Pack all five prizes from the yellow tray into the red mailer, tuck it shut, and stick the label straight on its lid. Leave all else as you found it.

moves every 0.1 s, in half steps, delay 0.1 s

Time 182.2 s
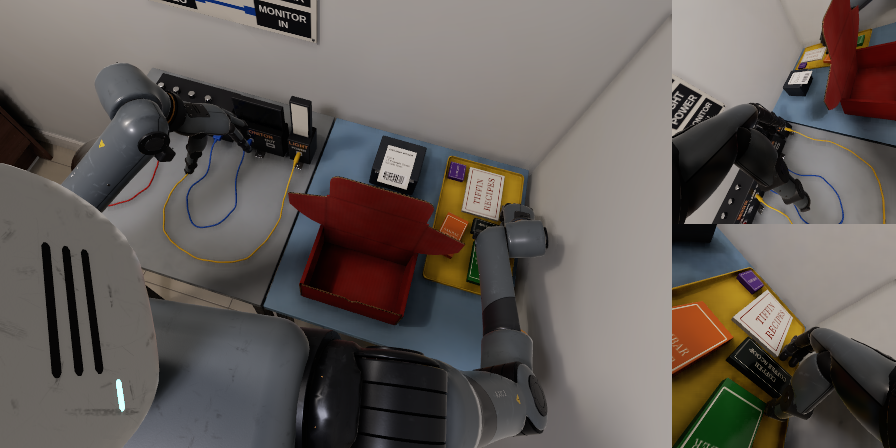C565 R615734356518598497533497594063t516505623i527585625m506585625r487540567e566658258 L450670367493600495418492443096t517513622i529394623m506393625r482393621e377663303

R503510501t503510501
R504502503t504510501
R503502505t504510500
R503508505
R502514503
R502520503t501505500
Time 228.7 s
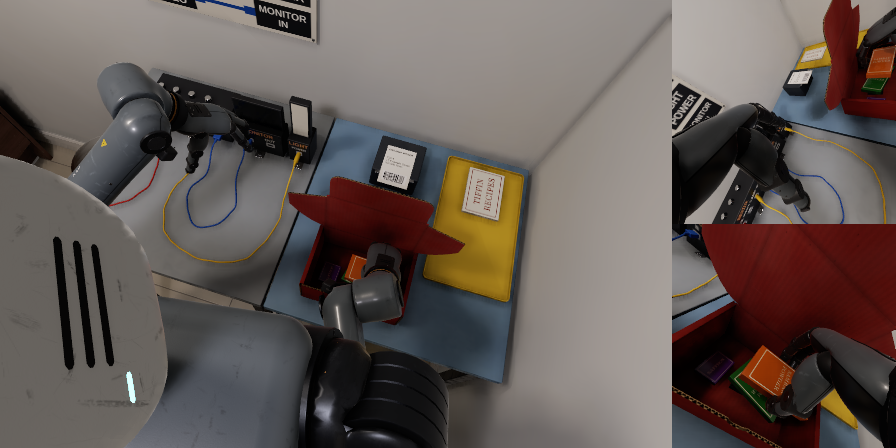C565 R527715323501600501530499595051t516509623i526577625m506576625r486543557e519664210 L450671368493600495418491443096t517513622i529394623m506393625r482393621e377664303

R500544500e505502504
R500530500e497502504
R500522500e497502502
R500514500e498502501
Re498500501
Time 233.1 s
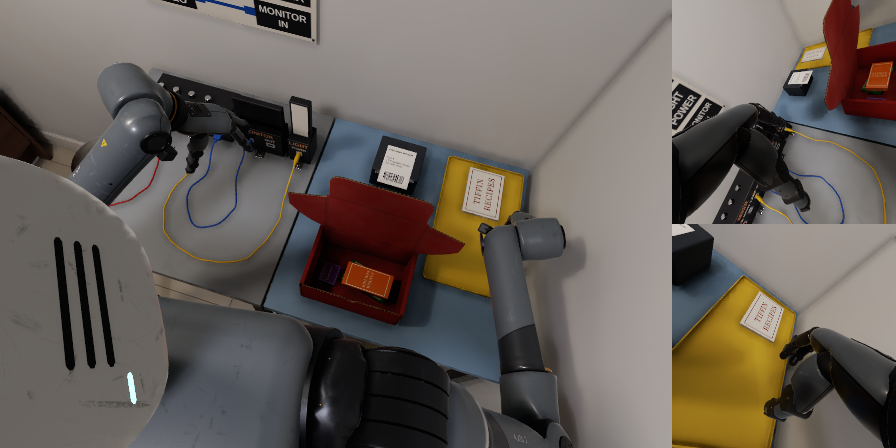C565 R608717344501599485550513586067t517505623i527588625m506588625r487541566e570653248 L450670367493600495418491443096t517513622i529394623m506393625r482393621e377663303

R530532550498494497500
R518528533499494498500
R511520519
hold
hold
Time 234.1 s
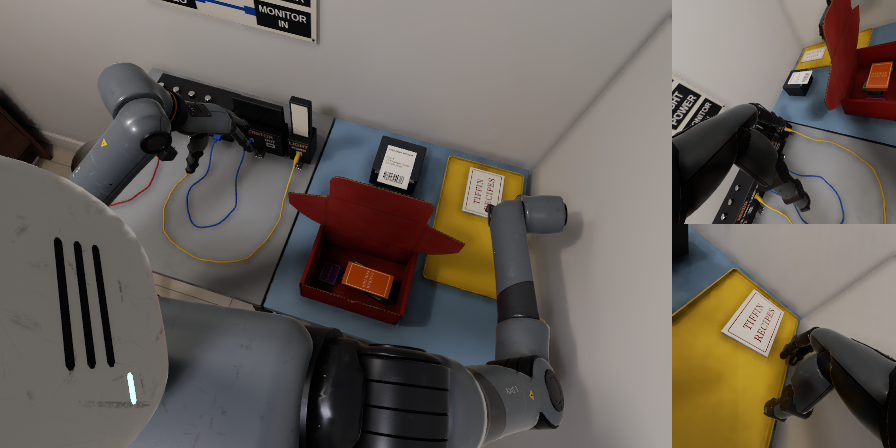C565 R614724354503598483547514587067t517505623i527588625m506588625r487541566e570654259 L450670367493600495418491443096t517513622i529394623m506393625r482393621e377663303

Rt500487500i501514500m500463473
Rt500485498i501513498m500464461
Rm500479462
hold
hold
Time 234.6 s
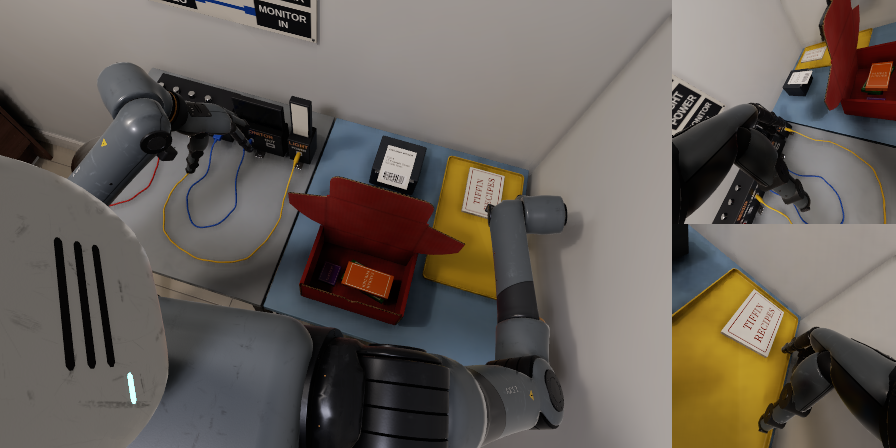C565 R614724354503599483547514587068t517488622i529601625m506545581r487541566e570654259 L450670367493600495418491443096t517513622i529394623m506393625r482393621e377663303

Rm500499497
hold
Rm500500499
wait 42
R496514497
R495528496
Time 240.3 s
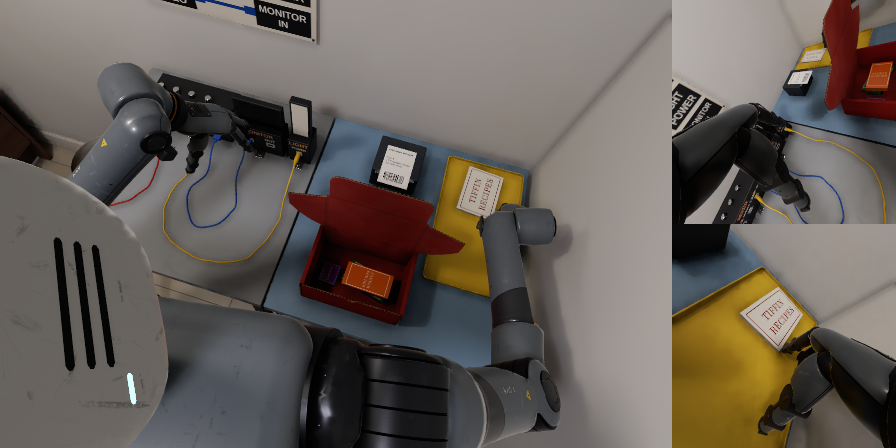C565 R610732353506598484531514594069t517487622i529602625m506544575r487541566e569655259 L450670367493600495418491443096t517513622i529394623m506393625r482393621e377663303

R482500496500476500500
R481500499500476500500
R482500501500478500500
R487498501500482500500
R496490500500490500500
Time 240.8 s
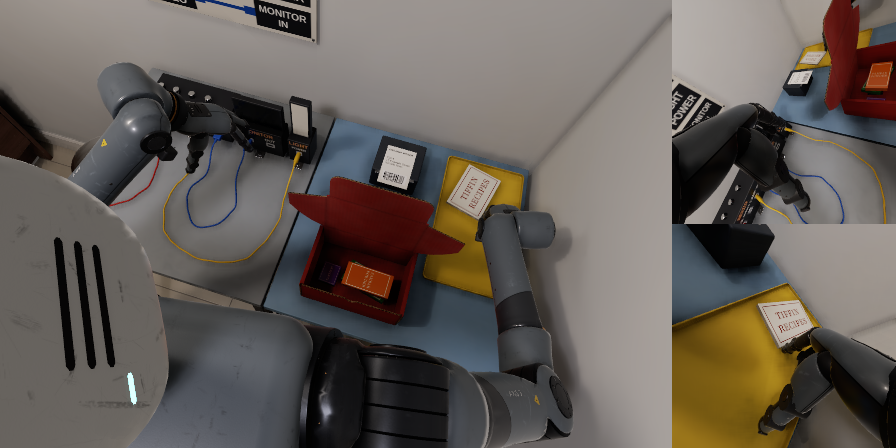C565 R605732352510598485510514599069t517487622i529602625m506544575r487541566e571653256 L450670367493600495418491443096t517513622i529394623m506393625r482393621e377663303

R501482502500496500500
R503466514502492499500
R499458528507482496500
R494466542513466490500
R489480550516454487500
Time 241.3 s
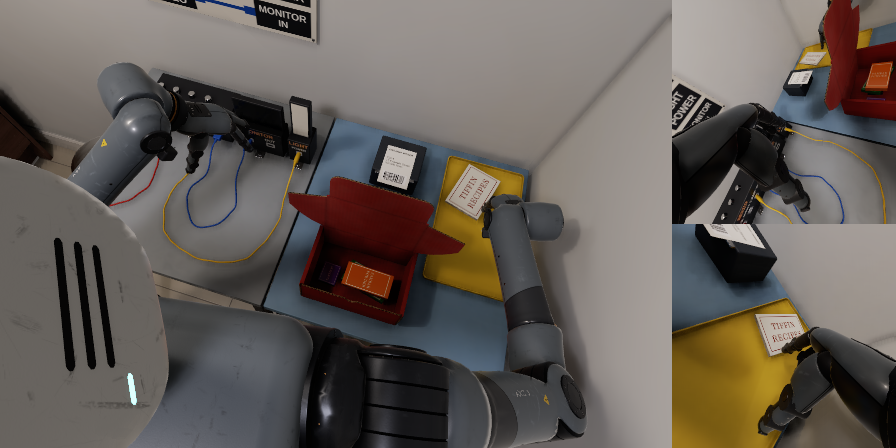C565 R605725357514599490497510599069t517487622i529602625m506544575r487541566e574650256 L450670367493600495418491443096t517513622i529394623m506393625r482393621e377663303

R486492553517450486500
R483498553519448485500
R482500554519448485500
R482504551519448485500
R482508551519448485500
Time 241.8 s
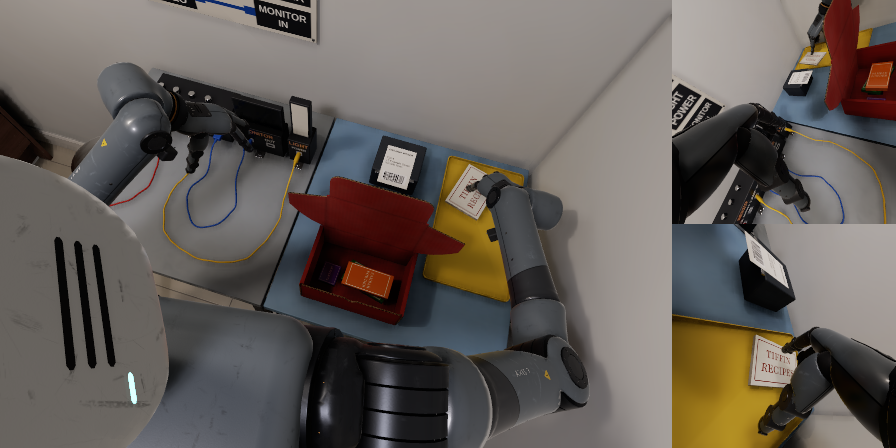C565 R601723372526595517452497588069t517487622i529602625m506544575r487541566e575647265 L450670367493600495418491443096t517513622i529394623m506393625r482393621e377663303

R487512551517450486500
R495512549516458487500
R497514540510468490500
R496508523506482494500
R497502506
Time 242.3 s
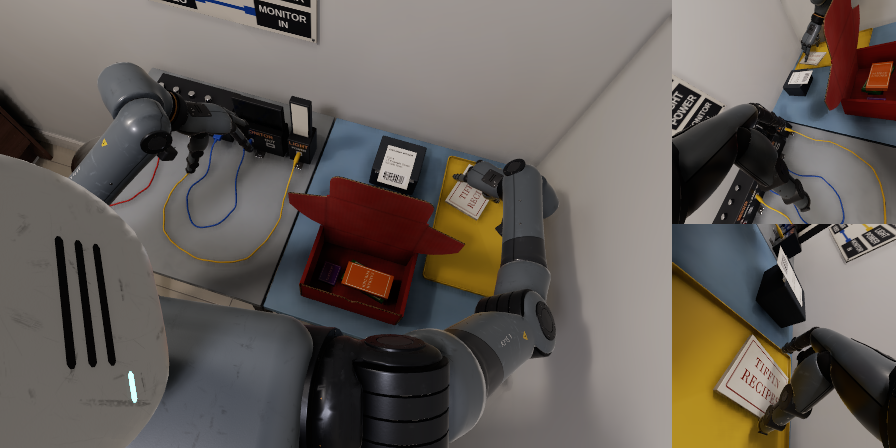C565 R598726385525589539423494563069t517487622i529602625m506544575r487541566e569648281 L450671368493600495418491443096t517513622i529394623m506393625r482393621e377663303

hold
hold
R502500499
hold
hold
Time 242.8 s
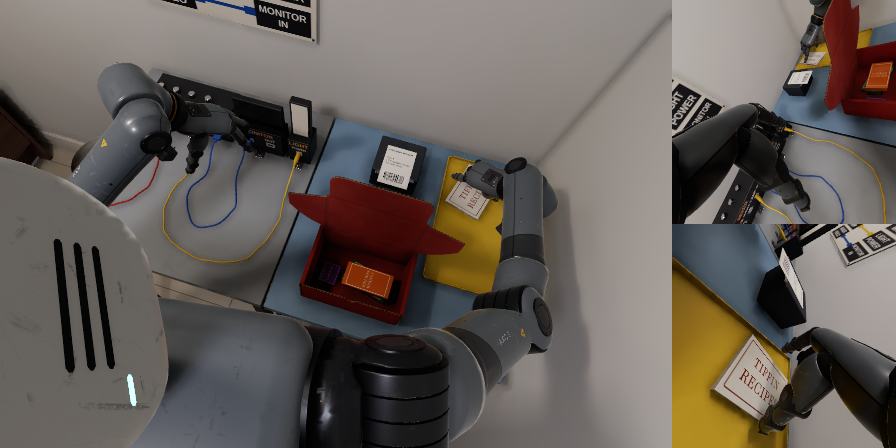C565 R598726385525588540422494562069t517487622i529602625m506544575r487541566e568648283 L450670367493600495418491443096t517513622i529394623m506393625r482393621e377663303

hold
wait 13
R500500500
hold
hold
hold
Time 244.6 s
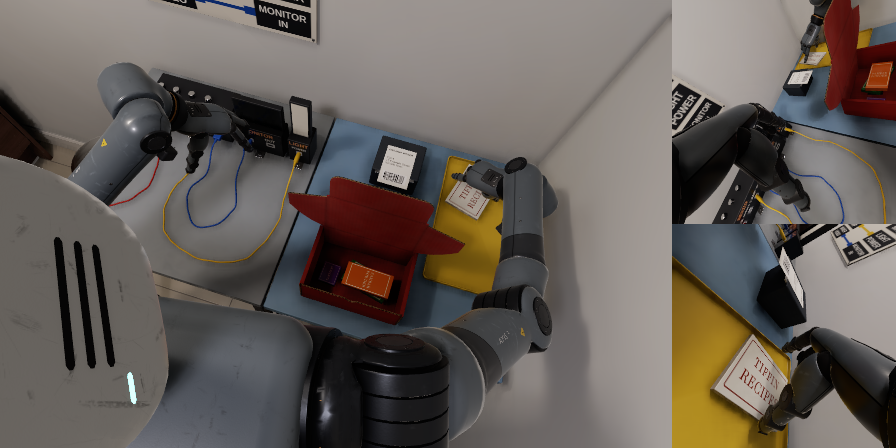C565 R598726386525588540422494562070t517487622i529603624m506544575r487541566e568648283 L450670367493600495418491443096t517513622i529394623m506393625r482393621e377663303

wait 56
R505514502503504498500
R513528502505506497500
R508532502505504497500
R504526503
R500522500
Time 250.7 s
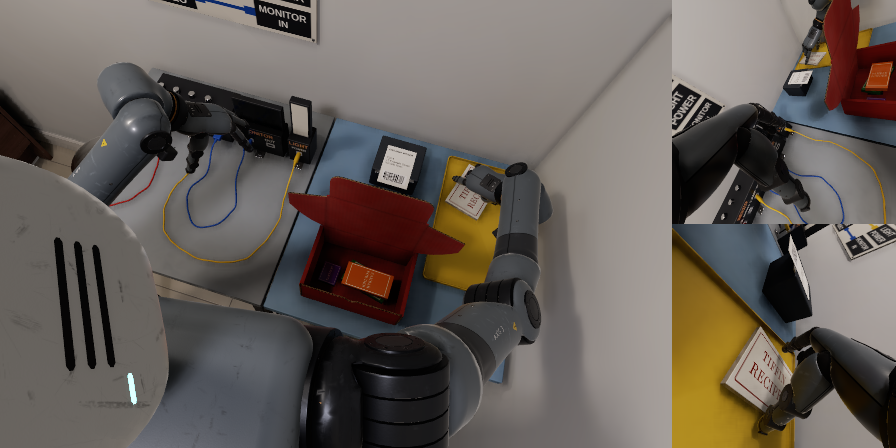C565 R600732386527587542424493564070t517487622i529603624m506544575r487541566e566649286 L450670367493600495418491443096t517513622i529394623m506393625r482393621e377663303

R500518500
R499512498
R500504500
Ri500502499
hold
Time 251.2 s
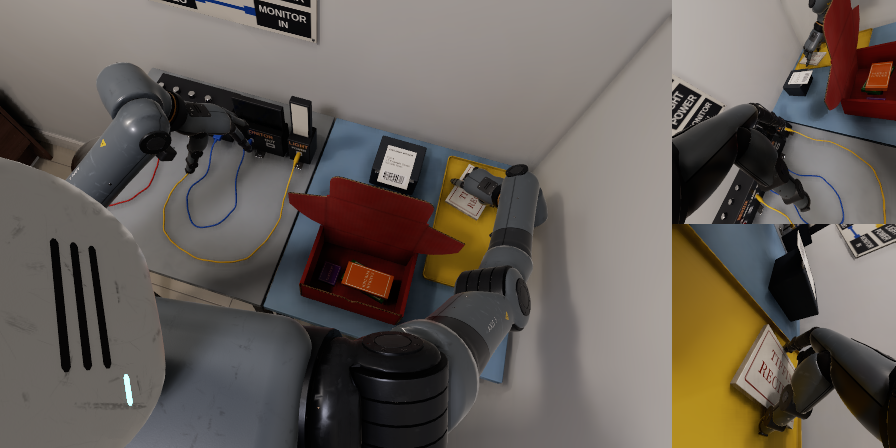C565 R600735386528586542424494564070t516487621i529603624m506544575r487541566e563648291 L450670367493600495418491443096t517513622i529394623m506393625r482393621e377663303

Rt501501500i500503499
Rt502501501
Ri500504499
hold
Rt501511503i500497501
Rt501511502i500495501
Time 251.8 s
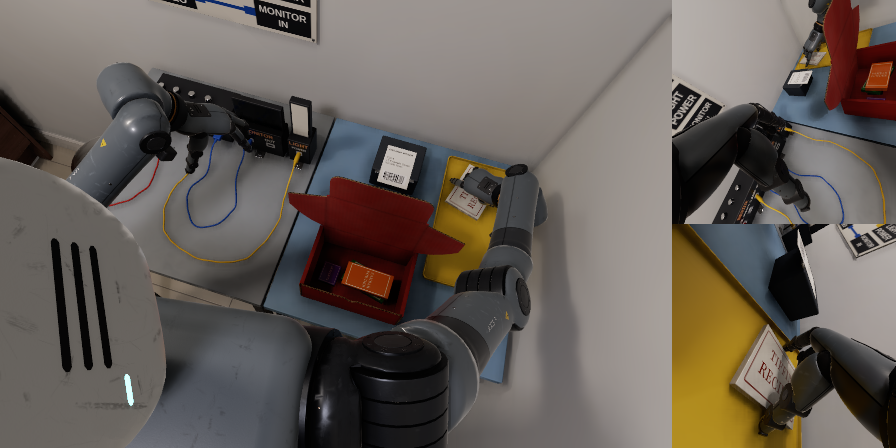C565 R600735386528586542424494564071t516487622i529605624m506544575r487541566e563648291 L450670367493600495418491443096t517513622i529394623m506393625r482393621e377663303

Rt501506502i500495501
Rt502503501
Rt502508502i500497501
Rt502516503i500493502m500500497r500500497
Rt501522504i499487503
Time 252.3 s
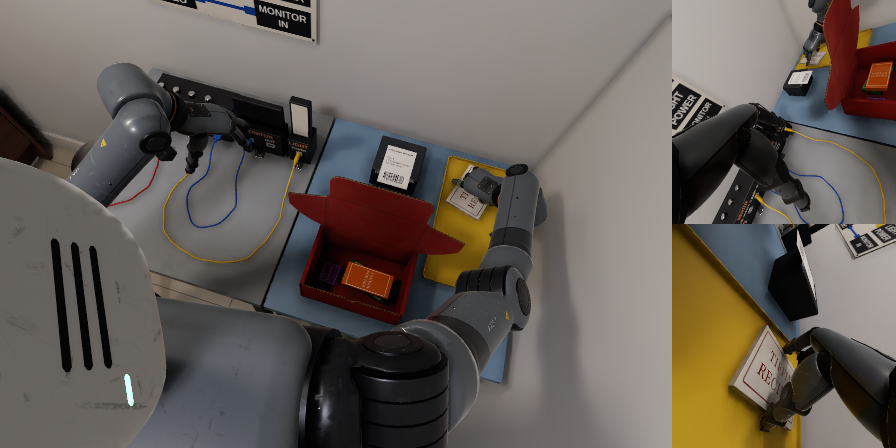C565 R600735386528586542424494564065t515491623i528600625m506544575r487541566e563648291 L450670367493600495418491443096t517513622i529394623m506393625r482393621e377663303

Rt502520503i499486503m500500497r500500497
Ri499485503m500500497r500500497
Rm500500497
Ri499485503m500500497r500500497
hold
Ri499485503m500500497r500501497
R501498497
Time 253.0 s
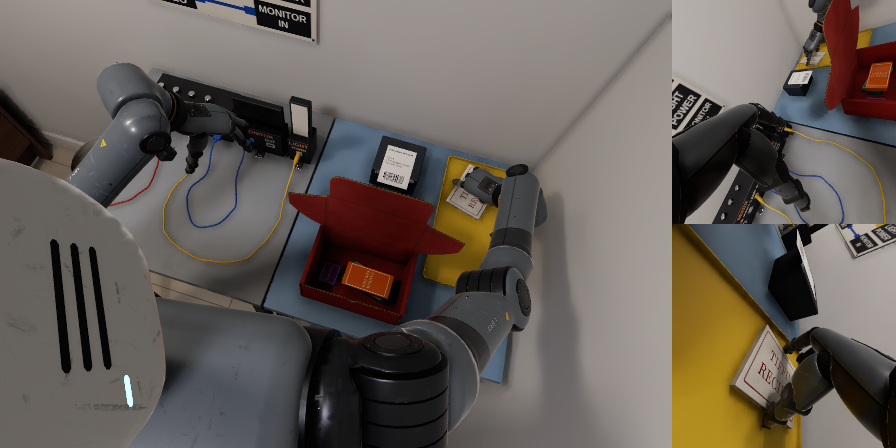C565 R600734386528586542424494564062t514494623i528600625m506544568r487541560e563648291 L450670367493600495418491443096t517513622i529394623m506393625r482393621e377663303

R500478488500504500500
R499456482500508500500t503518502m500500497r500501498
R499446462498518501500
R501446440499532503500
R501454428499542507500
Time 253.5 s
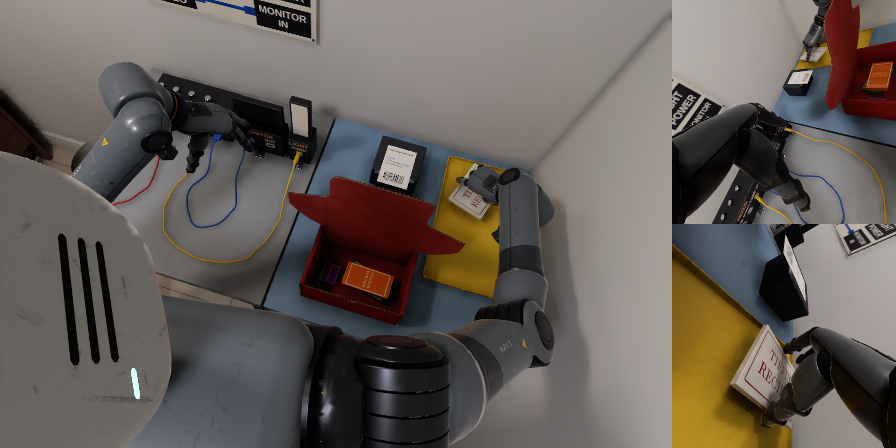C565 R601727382531587538429495570061t515494623i528600625m506544564r486542557e570650275 L450671368493600495418491443096t517513622i529394623m506393625r482393621e377663303

R507464430500548512500t501516501i499487502m500501499
R511472432498550513500t500507500i500495500
R511476434495548512500t499489498i501514497m500500511r500498510
R510484456495532507500t500493499i501512497m500499512
R506494483t500495498
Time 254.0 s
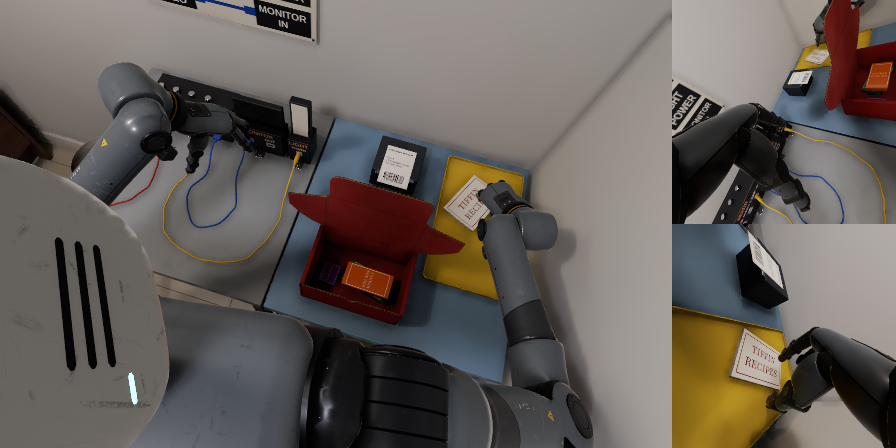C565 R603717362536591521465492593038t517511625i527587628m506544565r487542558e573650248 L450670367493600495418491444096t517513622i529394623m506393625r482393621e377663303

Rt500501499i500501498r500500503
Rt500503499i500498499
R500500500t500505500i500496500
Rt500505500i499494500
Rt500505500i499494500
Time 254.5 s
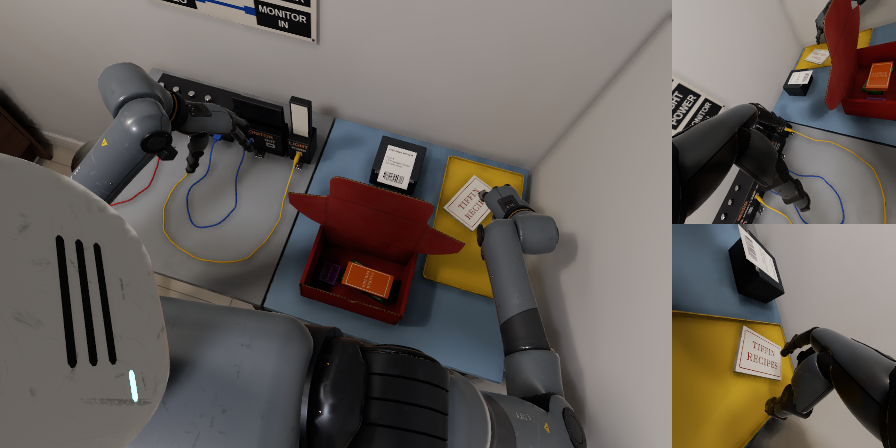C565 R604717360536592518470493595044t517508623i528593625m506544575r487540567e572651246 L450671368493600495418491443096t517513622i529394623m506393625r482393621e377663303

Ri500495500
Ri500494500
Rt500502500i500494500
Ri500495500
Rt500502500i500495500
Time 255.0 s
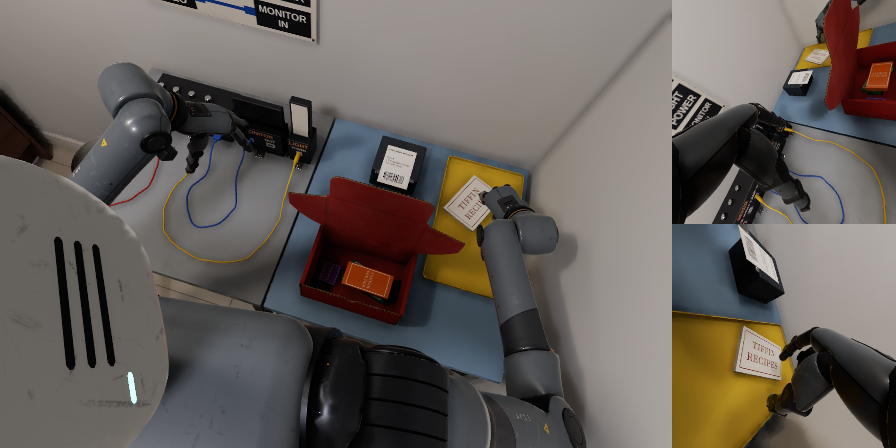C565 R603717360536592518470493595034t517513623i527584625m506544575r487540567e572651246 L450670367493600495418491443096t517513622i529394623m506393625r482393621e377663303

Ri500495500
Rt500503500i500495500
Ri500495500
Rt500503500i500495500
Rt500503500i500495500
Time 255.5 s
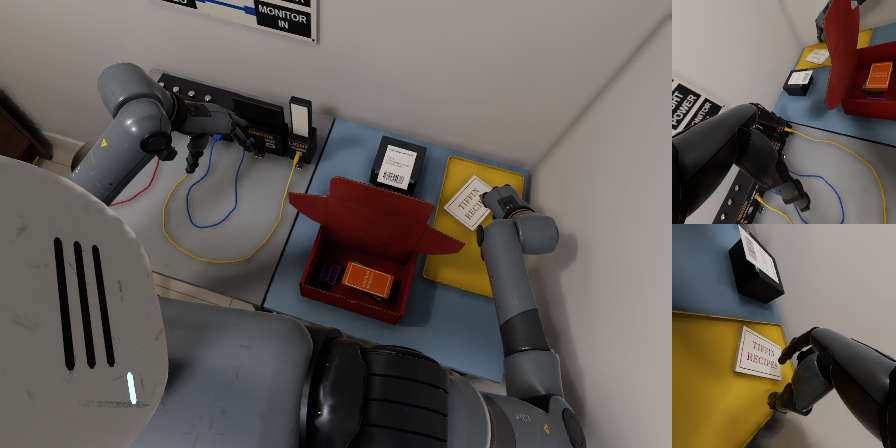C565 R603717360536592518470493595026t517517623i526576625m506544575r487540567e572651246 L450670367493600495418491443096t517513622i529394623m506393625r482393621e377663303

Rt500504500i500495500
Rt500504500i500495500
Rt500504500i500495500
Rt500503500i500495500
Rt500503500i500495500
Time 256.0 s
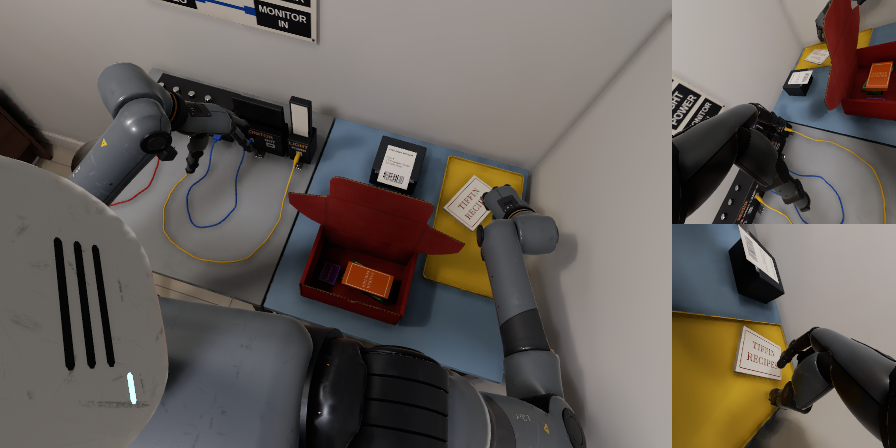C565 R603717360536592518470493595018t517521623i525568625m506544575r487540567e572651246 L450670367493600495418491443096t517513622i529394623m506393625r482393621e377663303

Rt500504500i500495500
Ri500495500
Rt500504500i500495500
Rt500504500i500495500
Rt500504500i500495500
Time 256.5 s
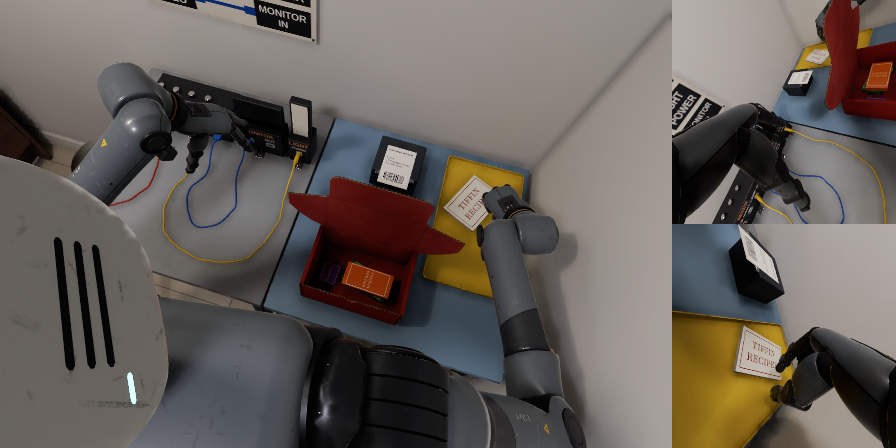C565 R603717360536592518470493595010t517526623i525561625m506544575r487540567e572651246 L450670367493600495418491443096t517513622i529394623m506393625r482393621e377663303

Rt500504500i500495500
Rt500504500i500495500
Rt500504500i500494500
Rt500504500
Rt500504500
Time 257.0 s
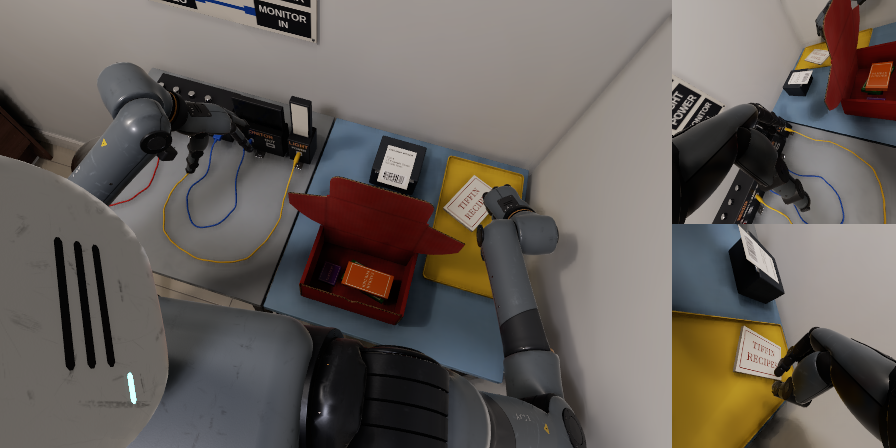C565 R603717360536592518470493595000t517532623i524554625m506544575r487540567e572651246 L450670367493600495418491443096t517513622i529394623m506393625r482393621e377663303

Rt499500500i501508499
Rt499493500i501514500
Rt500487500i502517500
Rt500483500i501514500
Rt500482500i502519500
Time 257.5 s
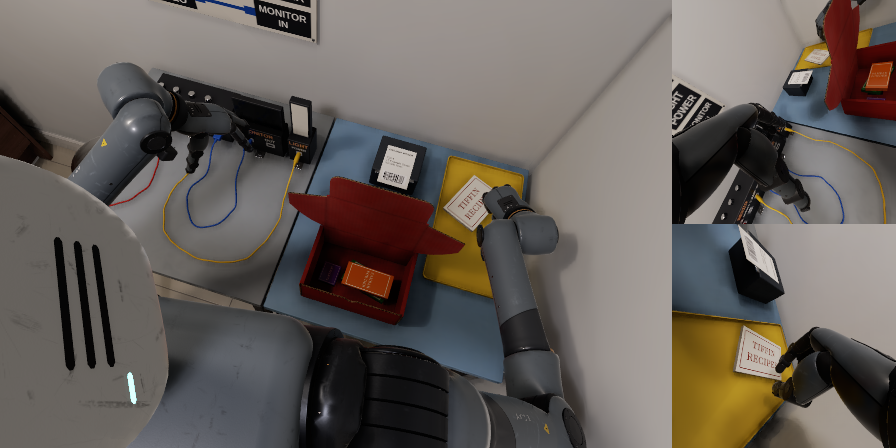C565 R603717360536592518470493595008t517529624i525563625m506544575r487540567e572651246 L450670367493600495418491443096t517513622i529394623m506393625r482393621e377663303

Rt500482500i502520500
Rt500484500i502521500
Rt500483500i501517500
Rt501485499i502517499
Rt500488499i501512499
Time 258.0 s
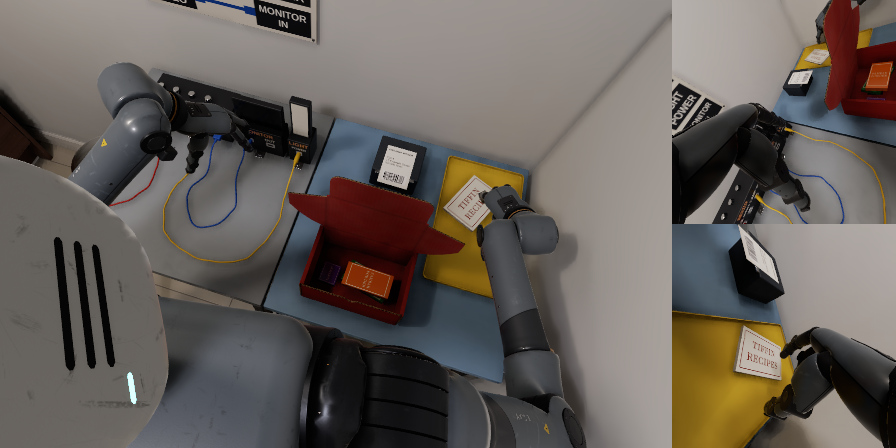C565 R603717360536592518470493595050t517502624i528593625m506544575r487540567e572651246 L450670367493600495418491443096t517513622i529394623m506393625r482393621e377663303

R496508514497492504500t500491498i501507498
R492522539493474508500
R495532557488462511500t500497499
R499534564486460512500
R494528563489462513500
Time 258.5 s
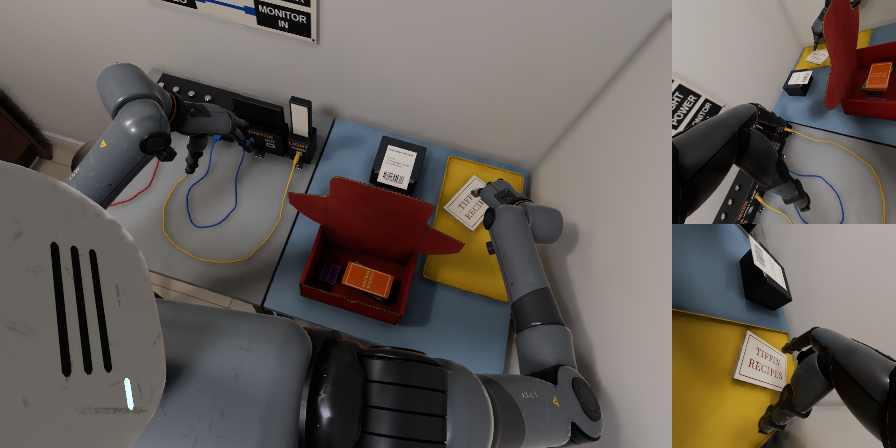C565 R602721367528594519455496589068t517488622i529602625m506544575r487540567e577645258 L450670367493600495418491443096t517513622i529394623m506393625r482393621e377663303

R490520551492468511500
R491510533495478507500
R493504513497490504500
hold
R502500499
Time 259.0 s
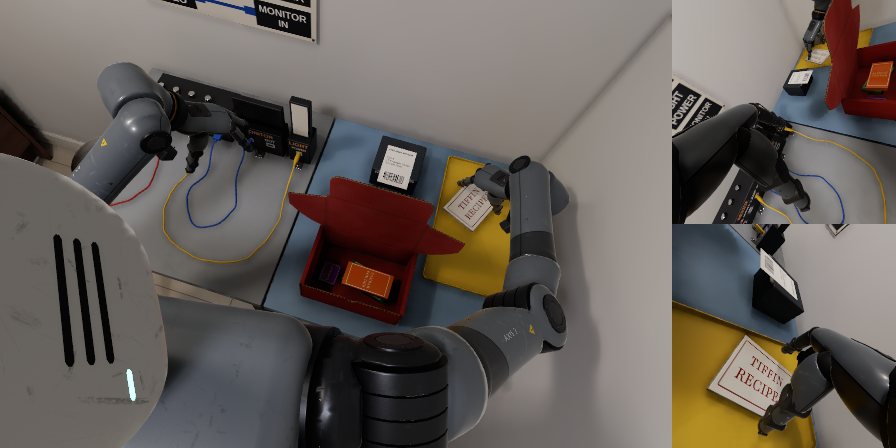C565 R600726379516597518435496576069t517487622i529601625m506544575r487540567e571645283 L450671368493600495418491443096t517513622i529394623m506393625r482393621e377663303

hold
hold
hold
hold
hold
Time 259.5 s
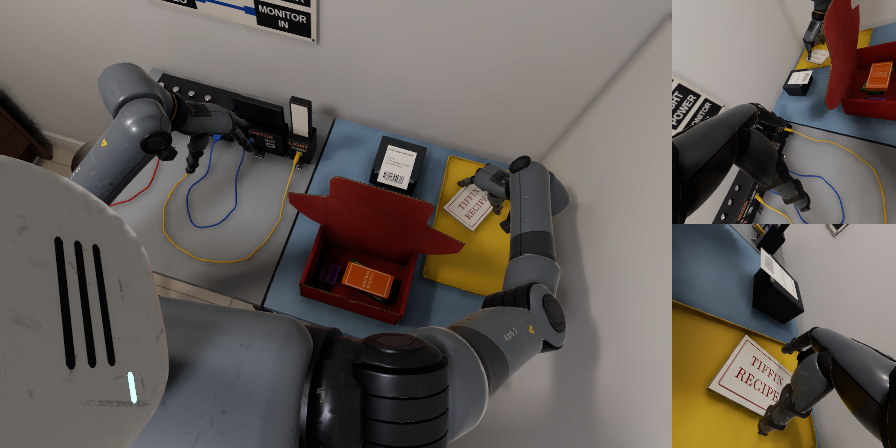C565 R600727379516597518435496576069t517487622i529601625m506544575r487540567e571645283 L450671368493600495418491443096t517513622i529394623m506393625r482393621e377663303

hold
hold
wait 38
R500516500500498500500
R498532501
R497536502
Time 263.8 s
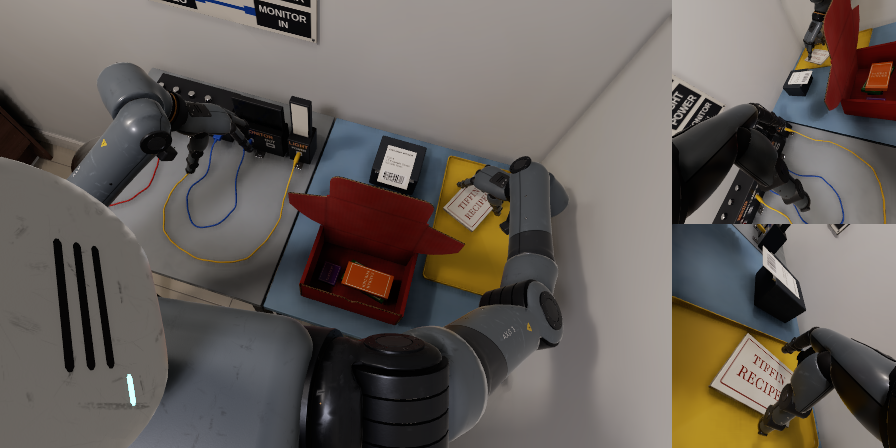C565 R600729378516597518435496576069t517487622i529602625m506544575r487540567e570645284 L450670367493600495418491443096t517513622i529394623m506393625r482393621e377663303

R498528501
R500522500
R500518500
hold
R499506498
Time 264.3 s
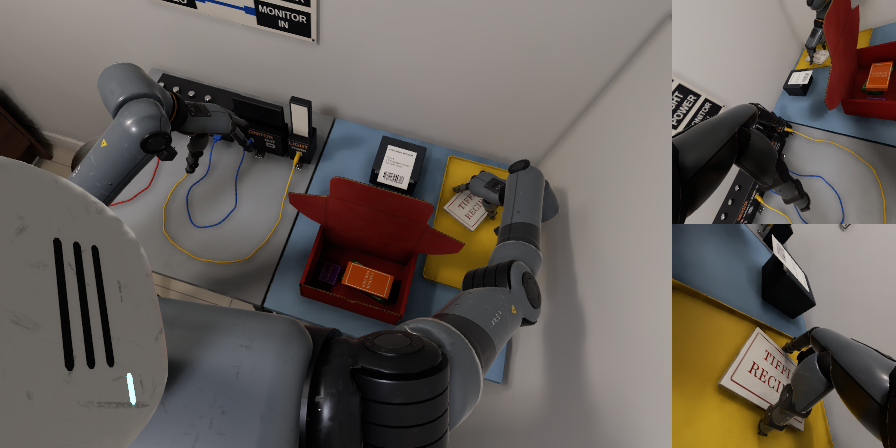C565 R600735379515597518435496576070t517486621i529602625m506544575r487540567e565646292 L450670367493600495418491443096t517513622i529394623m506393625r482393621e377663303

Ri500504499
Ri501505498
hold
Rt501511503i500498501
Rt501512502i499490501
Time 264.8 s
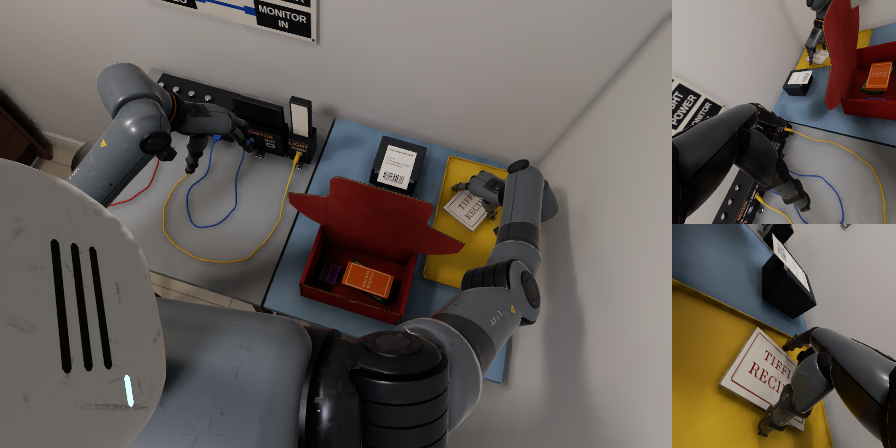C565 R600735379516597518435497576072t516486621i529606623m506544575r487540567e565646292 L450670367493600495418491443096t517513622i529394623m506393625r482393621e377663303

Ri499489502
hold
Rt501505501i500496501
Rt501510502i499489502m500500499r500500499
Rt501516503i499483503m500500497r500500497
Rt501520503i498480503
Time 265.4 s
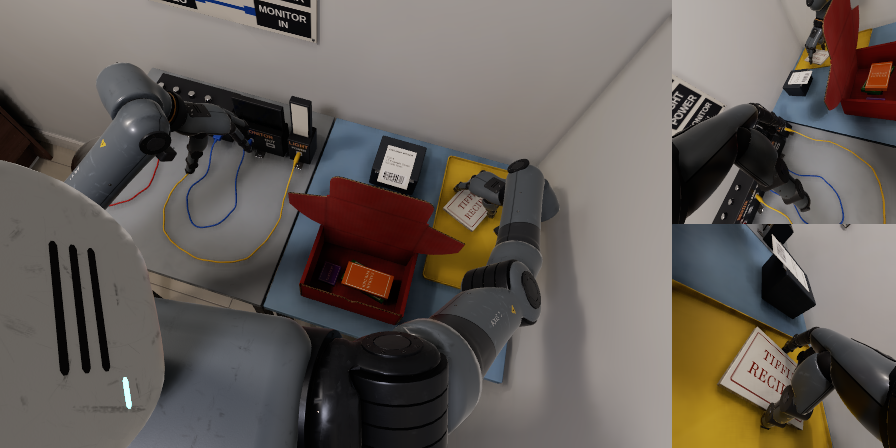C565 R600735379516597518435496576062t515493623i528599624m506544574r487540566e565645292 L450670367493600495418491443096t517513622i529394623m506393625r482393621e377663303

Rm500500497r500500497
Rt503520502m500500497r500500497
Rm500500497r500500497
hold
Rm500500497r500500497
R501508497
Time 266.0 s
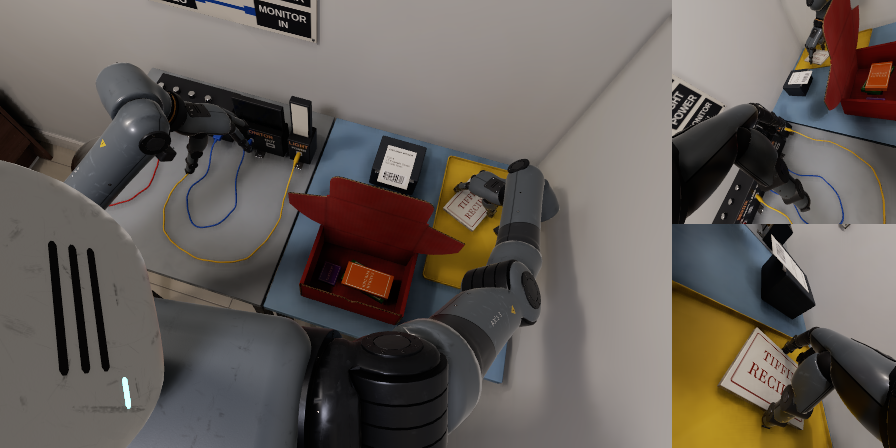C565 R600735379516597518435496576061t515494623i528599625m506544569r487540561e565645292 L450670367493600495418491443096t517513622i529394623m506393625r482393621e377663303

R501502497
R501494497m500500497r500501498
R501484497
R501474497502502499500
R501468493503506498500m500501498r500501499
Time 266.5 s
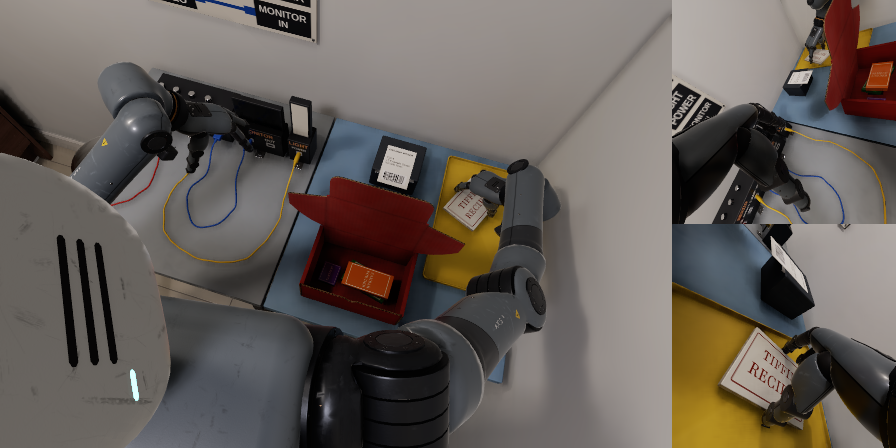C565 R600733379516597518435496576061t515494623i528599625m506544565r487541558e567646289 L450671368493600495418491443096t517513622i529394623m506393625r482393621e377663303

R503466489505512497500
R508472482510520497500
R510478476511526496500
R512480468511532496500
R510482460512534498500
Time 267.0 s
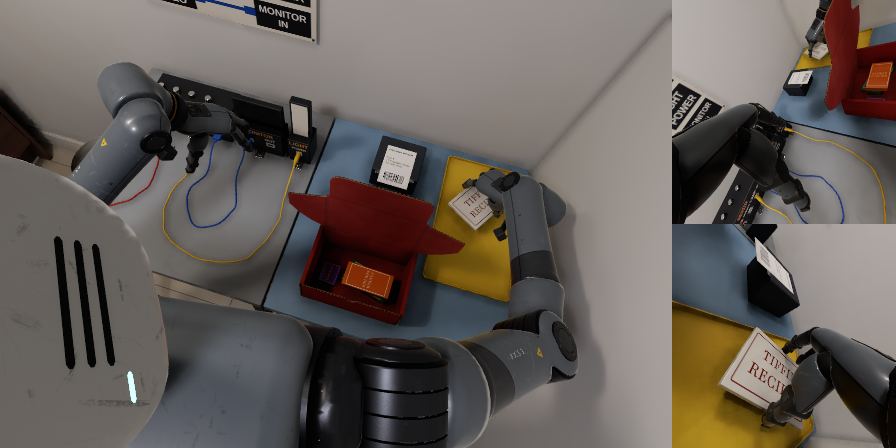C565 R602726375522595521446494584061t515494623i528599625m506545563r487542557e574646271 L450670368493600495418491444096t517513622i529394623m506393625r482393621e377663303

R507486450512536500500
R503486443509534504500
R502484437505532504500
R502482433501530506500
R500480429497526506500
